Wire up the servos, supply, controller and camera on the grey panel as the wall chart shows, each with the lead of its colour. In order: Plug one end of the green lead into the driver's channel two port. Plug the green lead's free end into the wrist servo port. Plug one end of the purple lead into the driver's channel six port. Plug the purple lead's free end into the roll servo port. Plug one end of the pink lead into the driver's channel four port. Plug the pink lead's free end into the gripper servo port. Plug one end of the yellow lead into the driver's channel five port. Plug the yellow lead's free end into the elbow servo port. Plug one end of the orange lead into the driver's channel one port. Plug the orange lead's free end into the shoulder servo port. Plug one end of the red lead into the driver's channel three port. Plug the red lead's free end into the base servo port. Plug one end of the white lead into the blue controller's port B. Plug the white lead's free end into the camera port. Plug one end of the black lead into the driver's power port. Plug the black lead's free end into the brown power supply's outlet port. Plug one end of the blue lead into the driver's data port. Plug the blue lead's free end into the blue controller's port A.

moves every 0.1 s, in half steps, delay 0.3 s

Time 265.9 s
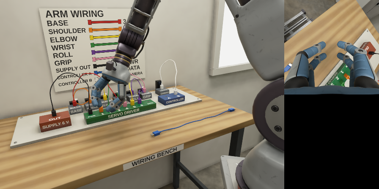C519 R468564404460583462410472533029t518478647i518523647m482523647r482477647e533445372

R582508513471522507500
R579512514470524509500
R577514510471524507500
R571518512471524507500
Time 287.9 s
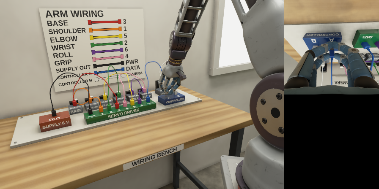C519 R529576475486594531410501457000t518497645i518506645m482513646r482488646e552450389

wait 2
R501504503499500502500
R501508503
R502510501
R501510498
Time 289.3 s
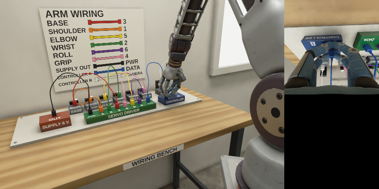C519 R529579475487596526410500457000t518497645i518506645m482513646r482488646e551452391

R501518498
R500520496m500459473
R502522496
R502526496
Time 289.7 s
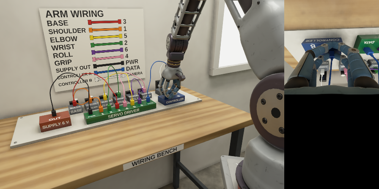C519 R530581474491598520410500457000t518497645i518506645m482513646r482488646e550454394

R502526496r500540473
R500500500498500499500i500462472r500540474
R501500498
hold
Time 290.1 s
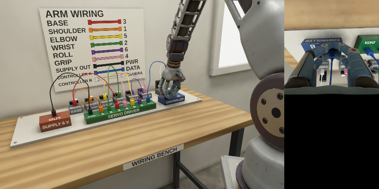C519 R530581474490597521410500457000t518497645i518506645m482513646r482489645e550455394

hold
hold
hold
R500500500500500500500r500540473
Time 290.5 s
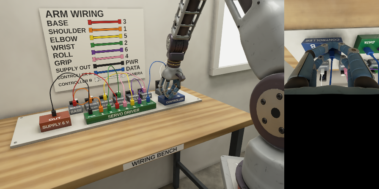C519 R530581474490597520410500457000t518497645i518506645m482513646r482488645e550454393

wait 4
Rt500519488i500471480m500466480r500532481
Rt500501497i500491494m500486493r500513494
Rt500487501i500509501m500502500r500496501
Rt500486502i500513502m500505501r500493501
Rt500489502m500505501r500493501
Rm500504500
Ri500503500m500502500r500498500
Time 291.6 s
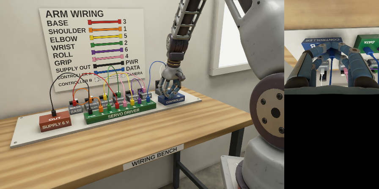C519 R530581474490597521410500457002t518490645i518508645m482515646r482486646e550454393

R501500498r500501500
R506498485496500498500m500499500r500501500
R514494471
R521490454
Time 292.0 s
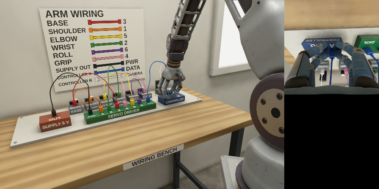C519 R530581474490597520410500457020t518482647i518518647m482519647r482481647e550454393

R525482443t500499500i500501500m500501500r500499500
R515466431505500503500t500498500i500502500m500502500r500498500
R501450423511500506500t500499500i500501500m500501500r500499500
R487438420514500508500t500496500i500504500m500503500r500497500
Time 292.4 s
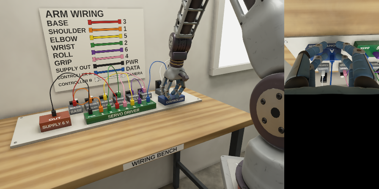C519 R533579467491598519410500457021t518482647i518518646m482518647r482481647e552451390

R479434422516500509500t500499500i500501500m500501500r500499500
R474430426518500508500t500496500i500504500m500504500r500496500
R472428430517500507500t500499500i500501500m500501500r500499500
R471422436516500509500t500496500i500504500m500504500r500496500
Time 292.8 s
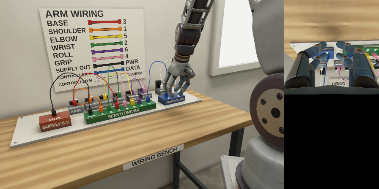C519 R532568451487595527410500457026t518479647i518521647m482521647r482479647e555441374

R474416447514500508500t500499500i500501500m500501500r500499500
R477414462511500506500t500496500i500504500m500504500r500496500
R480418478507498504500t500499500i500501500m500501500r500499500
R485428490505498503500t500496500i500504500m500504500r500496500
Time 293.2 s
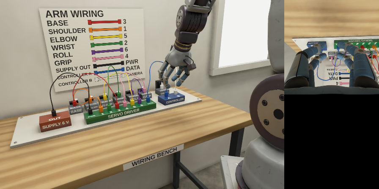C519 R526552438482590539409500458032t518476647i518524647m482523647r482477647e558432350

R489440499t500499500i500501500m500501500r500499500
R494458503t500496500i500504500m500504500r500496500
R497472505i500504500m500504500r500496500
R498486504
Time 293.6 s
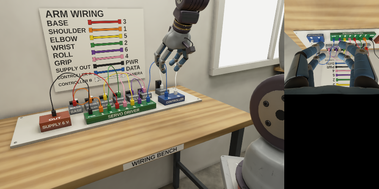C519 R523536434479587544410500457038t518473647i518527647m482526647r482474647e563429332

R499494502
hold
hold
hold
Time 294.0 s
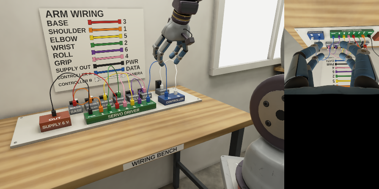C519 R522531434479588544410500457044t518470647i518530647m482530647r482470647e564429329

hold
hold
hold
hold
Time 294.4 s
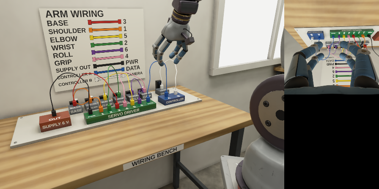C519 R522531434479588544410500457045t518470647i518531647m482530647r482469647e564429329

hold
hold
hold
hold
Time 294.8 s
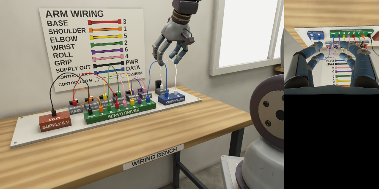C519 R522531434479588544410500457045t518470647i518531647m482530647r482469647e564429329

done
